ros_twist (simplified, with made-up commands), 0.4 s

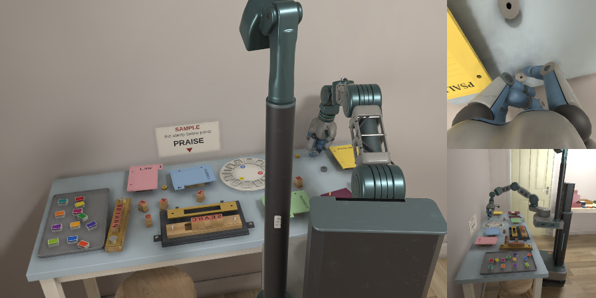R 717 -10 19, 14 15 -98, 65 73 21, 0, tips 0 23 128, 19 0 158, 0 -17 94, -20 0 158. Base. Camera -758 192 920, 85 9 -52, 8 -100 -4

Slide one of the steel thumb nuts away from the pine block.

twist: {linear: {x: -0.095, y: 0.017, z: 0.000}, angular: {x: 0.00, y: 0.00, z: 0.00}}
gripper: {position: 0.001}
thumb: {thumb_x: 0.000, thumb_y: 0.000, thumb_z: 0.000}
index: {index_x: 0.000, index_y: 0.000, index_z: 0.000}
middle: {middle_x: 0.000, middle_y: 0.000, middle_z: 0.000}
ring: {ring_x: 0.000, ring_y: 0.000, ring_z: 0.000}
cmd_vel: {linear: {x: 0.000, y: 0.000}, angular: {z: 0.000}}
